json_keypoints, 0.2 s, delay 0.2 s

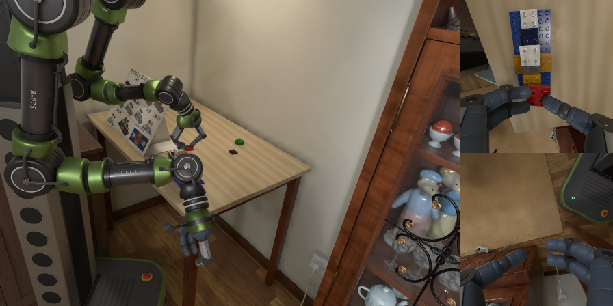R 370 -278 59, -1 -12 -99, -51 86 -9, 25, tips 0 -22 130, 12 20 130, -12 20 130. L 303 191 130, 0 0 -100, 92 38 0, 15, tips 0 16 129, 12 -15 131, -12 -15 131. Base. Camera 384 -860 698, 7 87 -48, 99 -2 11
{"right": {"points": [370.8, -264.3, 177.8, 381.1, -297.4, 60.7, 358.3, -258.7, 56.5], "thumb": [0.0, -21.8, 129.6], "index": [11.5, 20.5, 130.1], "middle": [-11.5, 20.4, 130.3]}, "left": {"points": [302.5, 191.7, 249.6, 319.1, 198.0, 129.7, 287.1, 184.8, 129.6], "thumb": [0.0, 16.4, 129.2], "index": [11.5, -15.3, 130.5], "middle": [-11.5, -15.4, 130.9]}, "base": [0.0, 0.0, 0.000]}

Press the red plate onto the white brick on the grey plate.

{"right": {"points": [370.6, -264.2, 177.9, 380.9, -297.4, 60.9, 358.1, -258.7, 56.6], "thumb": [0.0, -22.0, 128.7], "index": [11.5, 20.0, 130.3], "middle": [-11.5, 20.0, 130.4]}, "left": {"points": [266.4, 232.4, 238.7, 275.2, 237.4, 118.7, 258.0, 227.2, 118.7], "thumb": [0.0, 10.4, 126.2], "index": [11.5, -11.7, 128.5], "middle": [-11.5, -11.3, 128.4]}}
